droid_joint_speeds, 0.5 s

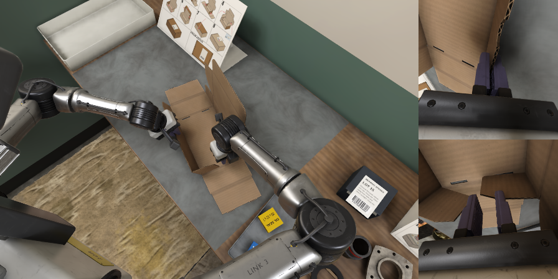R joints 86 40 -104 105 83 -75 13, 501 -177 80, 0 0 -100, 80 -60 0, 22. L joints 64 29 -85 107 49 -69 -47, 513 35 54, 35 -27 -90, -72 54 -44, 3. Torso joints 364. Base. Camera 193 -299 878, 38 23 -90, 48 -88 -2

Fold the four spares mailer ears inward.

[-0.01, -0.21, 0.04, -0.30, 0.07, -0.02, -0.61, 0.77, 0.03, -0.08, 0.06, -0.07, 0.23, -0.44, 0.41, 1.00, 0.000, 0.000, 0.000, 0.000]
